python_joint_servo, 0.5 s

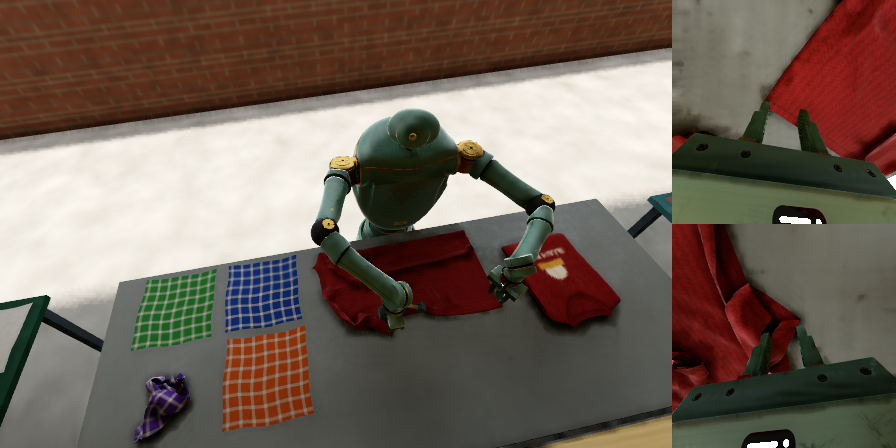R joints 111 24 -109 72 -106 92 -73, 616 -163 858, 0 -1 -100, 100 3 0, 35. L joints 93 40 -80 87 120 -114 21, 577 235 861, 0 1 -100, -89 -45 0, 39. Torso joints 222. Base. Camera 1024 -358 1955, -62 5 -78, 13 99 -4
right.servo_j([1.932, 0.417, -1.910, 1.261, -1.854, 1.601, -1.271])
right.gripper.move(0.035)
left.servo_j([1.622, 0.701, -1.394, 1.522, 2.086, -1.994, 0.362])
left.gripper.move(0.039)
torso.move(0.222)
base.move(0.000, 0.000, 0.000)

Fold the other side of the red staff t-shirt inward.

right.servo_j([1.912, 0.407, -1.909, 1.252, -1.858, 1.584, -1.260])
left.servo_j([1.627, 0.704, -1.441, 1.520, 2.062, -1.933, 0.639])
